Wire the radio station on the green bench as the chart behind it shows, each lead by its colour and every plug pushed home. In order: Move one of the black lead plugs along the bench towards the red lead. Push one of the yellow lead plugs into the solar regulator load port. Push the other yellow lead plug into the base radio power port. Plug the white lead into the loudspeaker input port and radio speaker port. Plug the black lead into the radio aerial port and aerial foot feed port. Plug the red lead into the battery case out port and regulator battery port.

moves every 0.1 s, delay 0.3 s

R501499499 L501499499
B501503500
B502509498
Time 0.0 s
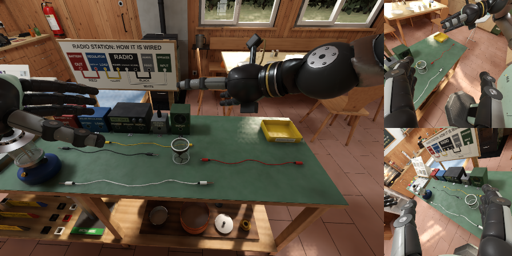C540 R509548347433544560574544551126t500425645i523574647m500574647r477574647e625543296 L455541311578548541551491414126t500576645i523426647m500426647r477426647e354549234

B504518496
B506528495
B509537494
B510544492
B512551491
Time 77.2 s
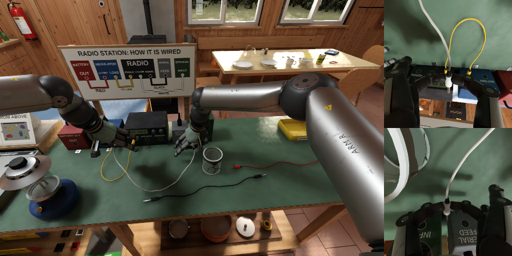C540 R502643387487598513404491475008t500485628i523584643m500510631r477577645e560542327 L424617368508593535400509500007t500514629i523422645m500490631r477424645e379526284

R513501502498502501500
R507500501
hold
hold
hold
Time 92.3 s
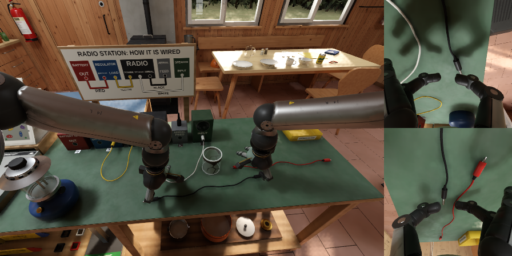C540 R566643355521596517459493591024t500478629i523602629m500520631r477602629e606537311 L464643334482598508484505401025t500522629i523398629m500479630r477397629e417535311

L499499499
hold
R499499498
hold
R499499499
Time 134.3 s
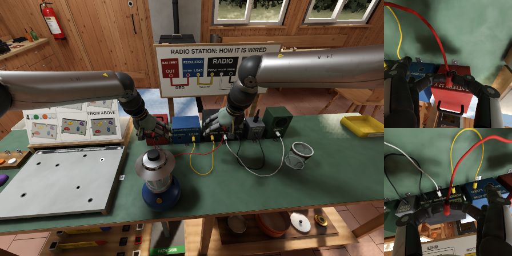C540 R532612380493594534400491504008t500485629i523577646m500510631r477578645e593521312 L456627389518596521402518503007t500515629i523423645m500490631r477423646e411531308

R497508495500498500500 L500521499
R497506496 L499515499
R499503498 L500507498
R500501498 L500501498
hold
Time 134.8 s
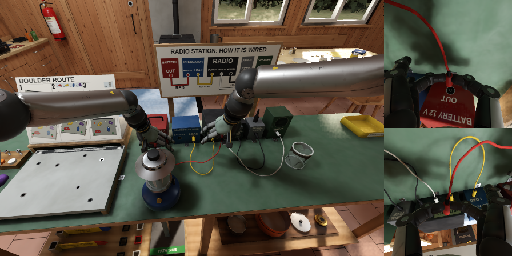C540 R530619378492594534400491500008t500485629i523577646m500510631r477578645e593524314 L456641389518596522402518503008t500515629i523422645m500490631r477423646e411542310

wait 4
L500499499
R501499499
L500499499
hold
hold
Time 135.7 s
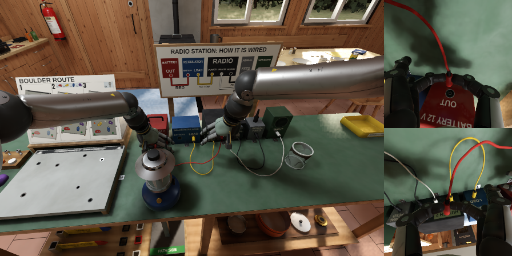C540 R529620377492594534400491500008t500485629i523577646m500510631r477578645e593525314 L456642388518596522402518503008t500515629i523422645m500490631r477423646e411543311

L499499504500501500500
L498498510500502500500
L498499512499503500500
L498499510
L499499507500501500500
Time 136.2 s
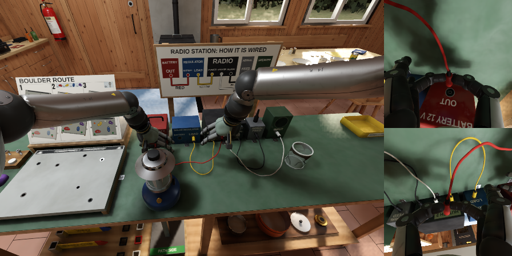C540 R530620378492594534400491500008t500485629i523577646m500510631r477578645e593525314 L456642390518596522402518504008t500515629i523422645m500490631r477423646e412543311

L499498504
L499498503
L500499502
L501499502501502500500
L501499503501503500500t500490494m500515491
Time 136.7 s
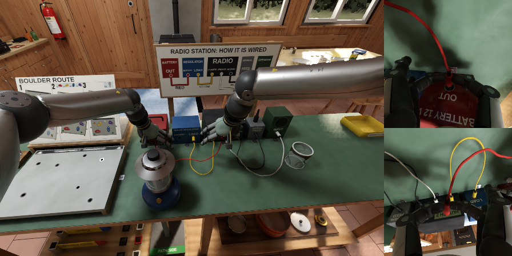C540 R530620377492594534400491500008t500485629i523577646m500510631r477578645e593525314 L455642395519596520402518506008t500515629i523422645m500490631r477423646e417545313

L501498504500503500500t500488493m500517489
L501498505500503500500t500487491m500519487
L502498506501504500500t500485490m500521485
L502498507t500484489m500523484e510509503
L502497510501502500500t500483489m500524484
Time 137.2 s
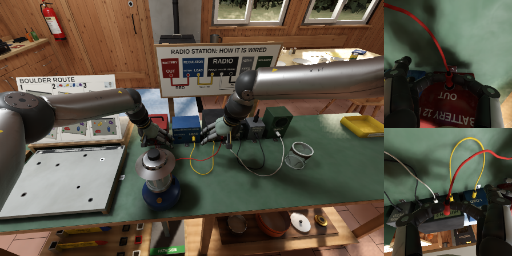C540 R530620378492594534400491500008t500485629i523577646m500510631r477578645e594525315 L455642397519596519402518510007t500515629i523422645m500490631r477423646e419546314

L502497512t500484490m500524482
L502497511
hold
hold
hold
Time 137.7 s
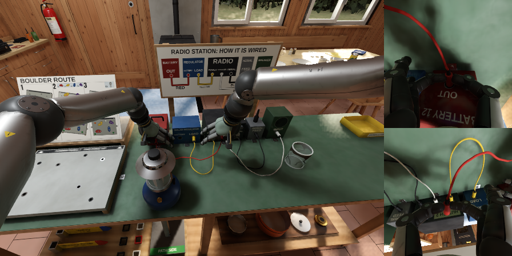C540 R530619378492594534400491500008t500485629i523577646m500510631r477578645e593525315 L455643399520596518402518513007t500515629i523422645m500490630r477423646e422548315

hold
L501497502
L501498497
L501498497
hold
L502498498
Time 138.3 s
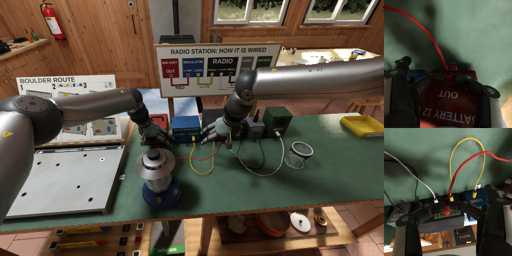C540 R530620378492594534400491500008t500485629i523577646m500510631r477578645e593525315 L455642398520596519402517513007t500515629i523422645m500491630r477423646e421548315

R500498498
Lt500487492m500519487
Lt500495498m500507497
Lt500501500m500501500
Lm500499500
Lt500501499
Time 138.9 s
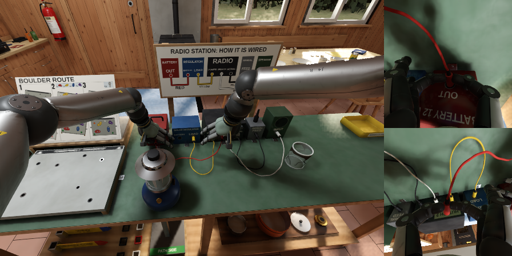C540 R530619378492594534400491500008t500485629i523577646m500510631r477578645e594525314 L455642397520596519402517513007t500515629i523422645m500491630r477423646e420547314

Lm500499499
Lt500502499m500498499
Lt500506499i500492496m500492499r500492496
Lt500508500i500486492m500490500r500486492
Lt500505500i500486492m500493501r500484491
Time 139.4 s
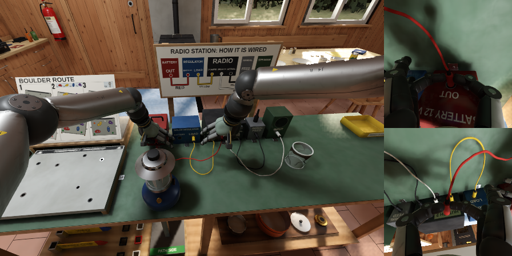C540 R530620378492594534400491500008t500485629i523577646m500510631r477578645e593525314 L455642397520596519402517514012t500518629i523422645m500489630r477423646e420547314

Lt500501501i500487491r500487491
Lt500498500i500488492r500488491
Li500490493r500491493
hold
Lr500497497
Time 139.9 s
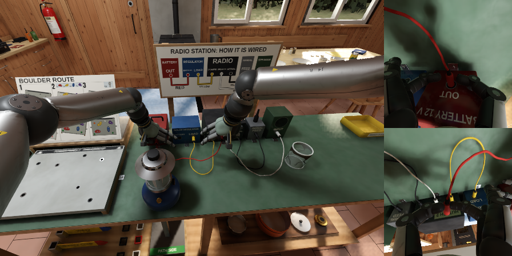C540 R530620378492594534400491500008t500485629i523577646m500510631r477578645e593525314 L455642397520596519402517514026t500524629i523406636m500480631r477406636e420547314

Li500499499r500499499
R499499499 L499498498i500498498
R494501500500499500500 L499492494
R489502501499498500500 L499483490
R482504502498498501500 L495472489i500497497
R476506503498497501500e477504511 L490464489
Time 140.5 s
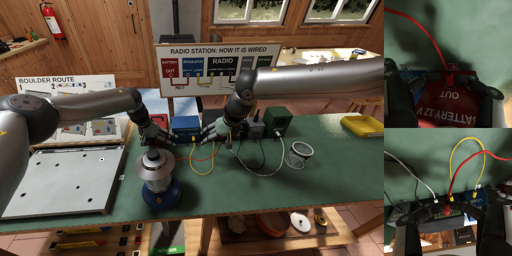C540 R529620378492594534400491500008t500485629i523577646m500510631r477578645e593525314 L455642397520596519402517514024t500522629i523399631m500480631r477398629e419547314

R470508505497496501500e471505513 L482460485501501501500
R465509506496496501500e466508514 L474461481502502502500
R462510507496495501500 L470463478503502503500
R460511507496495501500 L469465476503502503500
R462511507496496502500 L471466474503502503500
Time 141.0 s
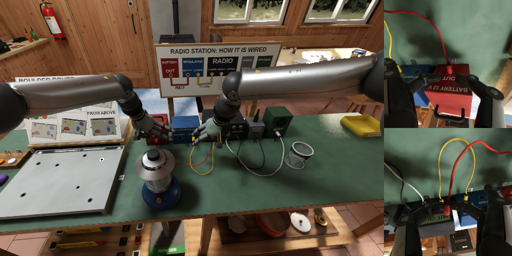C540 R519623380489595530401490495008t500485629i523577646m500510631r477578645e584527319 L451627392519596520402517514024t500522629i523399631m500480631r477397629e410536309

R465512506496496502500 L474466472503502503500
R470513506497496501500 L477466469503503503500
R475513505498497501500 L478467468503503503500e477482470
R480515505499498501500 L479467466503502504500
R485516505 L481468465502502504500
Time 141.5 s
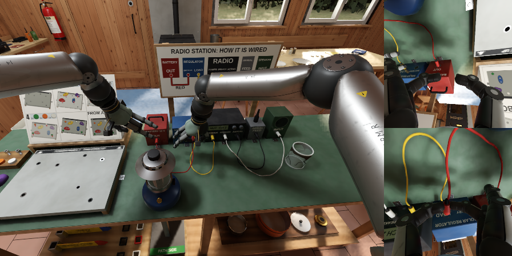C540 R498630384485597520402487488008t500485629i523577646m500510631r477578645e564533325 L435608378515595526402510519024t500522629i523399631m500480631r477397629e391523293

R489517504 L482469466502502503500
R492517504 L483471468502502503500
R494515503500500500500 L487477475502501502500
R496512502 L492484483501501502500
R498506501 L496492492
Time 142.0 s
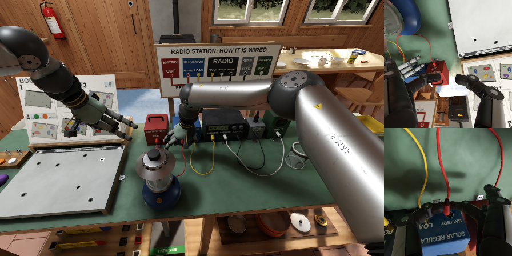C540 R487639387483597517402486485008t500485629i523577646m500510631r477578645e551542327 L424590360511594531403503524024t500522629i523399631m500480631r477397629e378516274

hold
hold
hold
hold
hold
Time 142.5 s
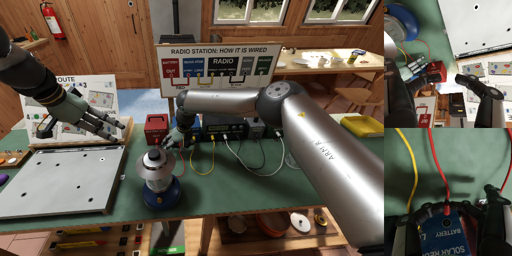C540 R485644389484597517402486485008t500485629i523577646m500510631r477578645e547546327 L419583353509594533403500526024t500522629i523399631m500480631r477397629e373515266

hold
R502499499 L502499499
R503499499 L503499499
hold
hold
hold
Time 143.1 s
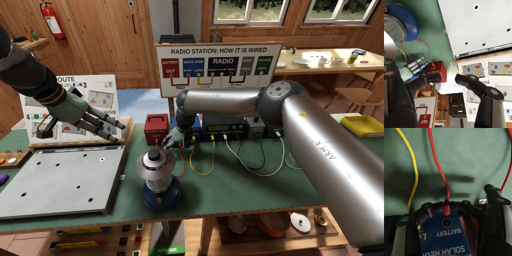C540 R485644389484597517402486485008t500485629i523577646m500510631r477578645e548546327 L419583353509594533403500525024t500522629i523399631m500480631r477397629e374515267

R501499504500499500500
R500498509500498500500
R500498512500498501500
R500498511
R501498508500499500500
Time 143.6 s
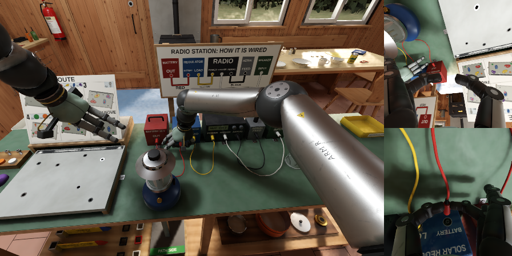C540 R485644390483597517402486484008t500485629i523577646m500510631r477578645e547546327 L420583353509594533403500526024t500522629i523399631m500480631r477397629e374515267

R501498505
R501498502
R501499502
R501499502500499500500
R500499502500497500500
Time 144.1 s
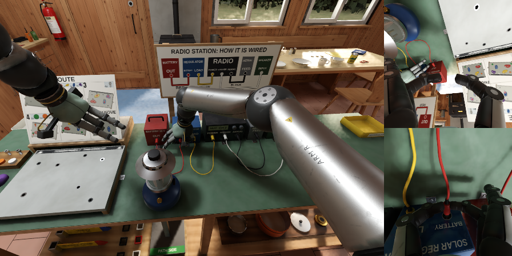C540 R485644395483597516403486482008t500485629i523577646m500510631r477578645e542548326 L420584353509594533403500525024t500522629i523399631m500480631r477397629e374515267

R500499502501496500500i500500499m500489494r500499500
R500499503501496500500t500510494m500486492
R499498504500497500500t500512493m500484490
R499498506500497501500t500513491i500501500m500481488
R499498508t500515490m500479486
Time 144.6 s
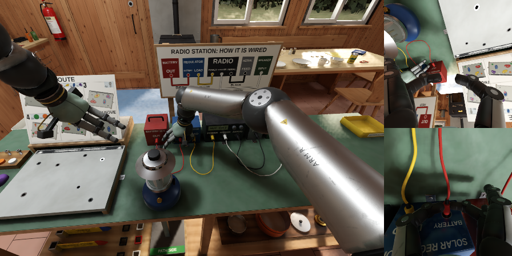C540 R484644397482597515404486478008t500485629i523577646m500510631r477578645e540549326 L420583353509594533403500525024t500522629i523399631m500480631r477397629e374515267

R499497510t500516489m500477485
R499497509t500517488m500477484
Rt500516489m500476482
hold
hold
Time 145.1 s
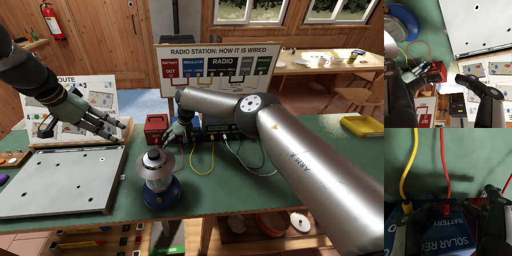C540 R483644399481597514404485475007t500485629i523578645m500509630r477577645e535552326 L419583353509594533403500525024t500522629i523399631m500480631r477397629e373515268

hold
R501498500
R501498496
R500499496
hold
hold
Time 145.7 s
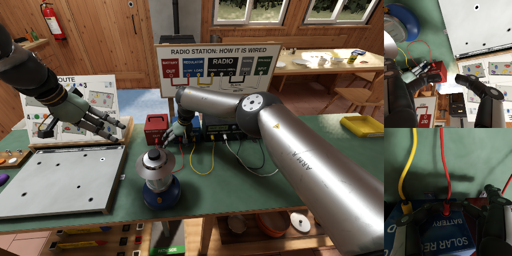C540 R484644399481597515404485475007t500485629i523578645m500509630r477577645e537552326 L419584353509594533403500525024t500522629i523399631m500480631r477397629e374515267

R500498497
Rt500513492m500481487
Rt500504498m500493497
Rt500499500m500499500
Rm500501500
Rt500500499
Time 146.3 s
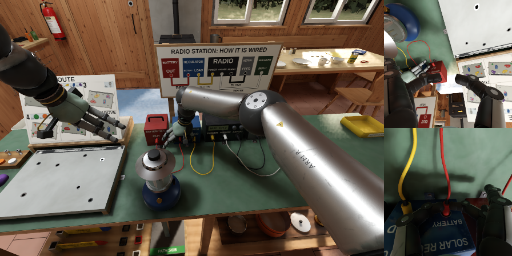C540 R484644398481597515404485475007t500485629i523578645m500509630r477577645e538551326 L420583353509594533403500525024t500522629i523399631m500480631r477397629e373515266

Rt500500499m500501499
Rt500498499i500502499m500503499r500502499
Rt500494499i500509495m500509499r500509495
Rt500492500i500515491m500510500r500514493
Rt500494500i500517490m500507501r500518490
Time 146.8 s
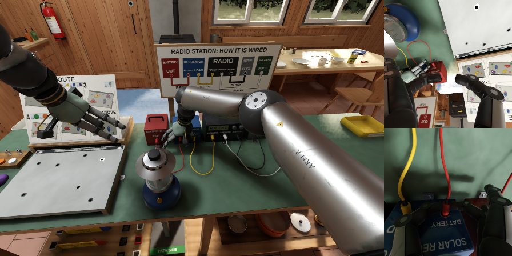C540 R484644398481597515404485474011t500482629i523578645m500511630r477577645e538551326 L420583353509594533403500525024t500522629i523399631m500480631r477397629e374515267

Rt500499501i500516490r500513492
Rt500502500i500511492r500511492
Ri500507495r500507494
hold
Ri500502498
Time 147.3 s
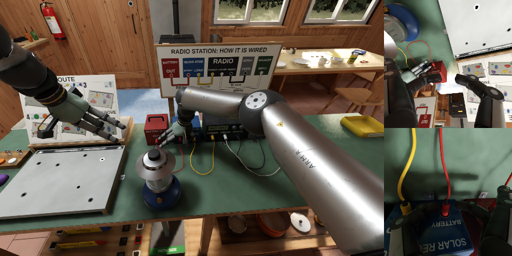C540 R484644398481597515405485474027t500476629i523597634m500520631r477596635e538551326 L420583353509594533403500525024t500522629i523399631m500480631r477397629e374515267

Rr500502498
R502497498i500502498r500503497
R502491494i500504497
R502484490
R503474489i500502498
R506466490
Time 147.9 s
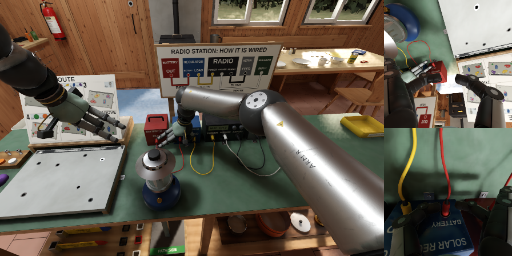C540 R484644398481597515404485474025t500478629i523600632m500520631r477600631e538550326 L420584353509594533403500525024t500522629i523399631m500480631r477397629e374515267

R519466488501500499500
R532469485502500498500
R540473484503500498500
R542476483503500499500
R542479482503500499500
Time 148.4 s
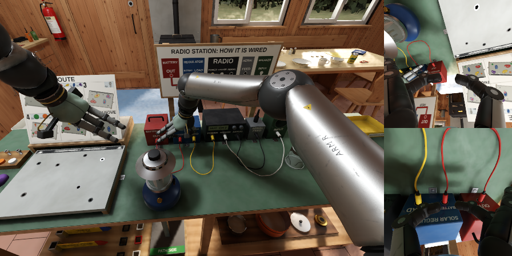C540 R487630393482597516404486474025t500478629i523603629m500520631r477600631e549539326 L420584353509594533403500525024t500522629i523399631m500480631r477397629e374515267

R542481479503500498500
R540484476503500498500
R541486474503500498500e541487483
R540489472502500498500e538489481
R539490470502500498500e538493479
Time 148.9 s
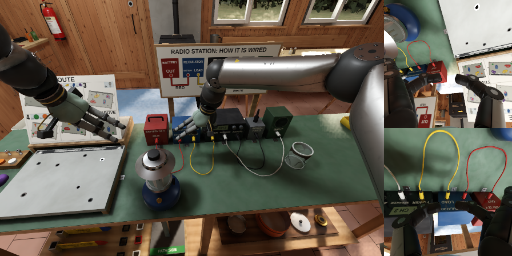C540 R509617384485596522404491474025t500478629i523603629m500520631r477600631e576527321 L419583353509594533403500526024t500522629i523399631m500480631r477397629e373515267

R539491469503500498500e539496477
R538491470503500498500e537497476
R538491471503500498500
R535492473502500498500
R526494479501500499500
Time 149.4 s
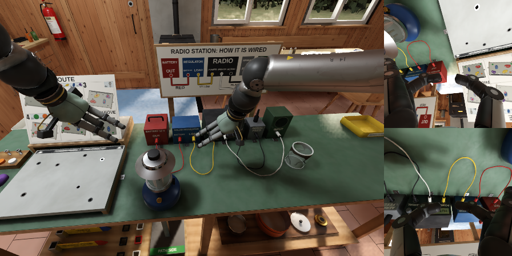C540 R531611369488595528404496473025t500478629i523603629m500520631r477600631e600522309 L419583353509594533403500526024t500522629i523399631m500480631r477397629e373515267

R517495486501501499500
R509497493
hold
hold
hold
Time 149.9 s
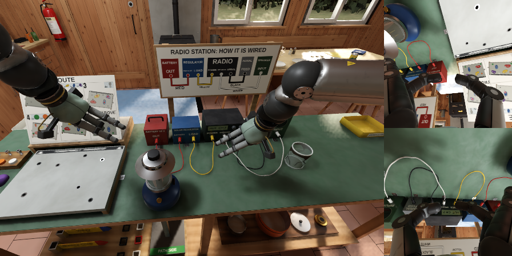C540 R547608357490594533404499473025t500478629i523603629m500520631r477600631e616523297 L419584353509594533403500526024t500522629i523399631m500480631r477397629e373515267

hold
hold
hold
hold
R499499499
hold
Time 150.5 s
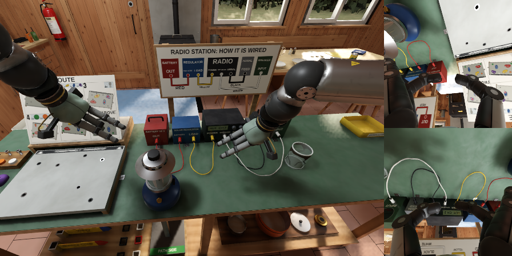C540 R548607356491594532404500474025t500478629i523603629m500520631r477600631e617523297 L419584353509594533403500525024t500522629i523399631m500480631r477397629e373515267

hold
hold
hold
hold
hold
hold
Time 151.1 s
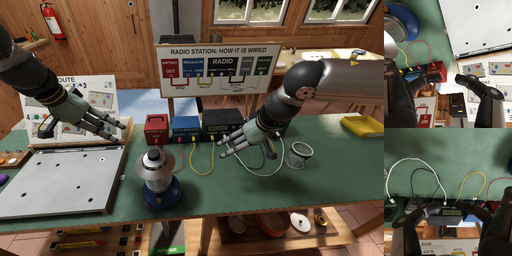C540 R548607356491594532404500474025t500478629i523603629m500520631r477600631e617523297 L419584353509594533403500525024t500522629i523399631m500480631r477397629e373515267

hold
hold
hold
hold
hold
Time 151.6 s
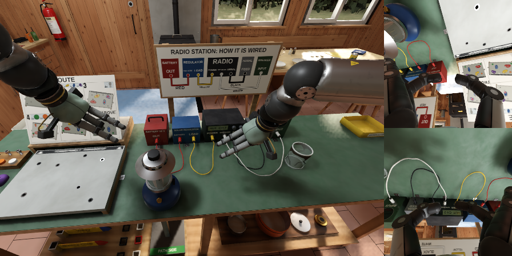C540 R548607356491594532404500474025t500478629i523603629m500520631r477600631e617523297 L419584353509594533403500525024t500522629i523399631m500480631r477397629e373515267

done
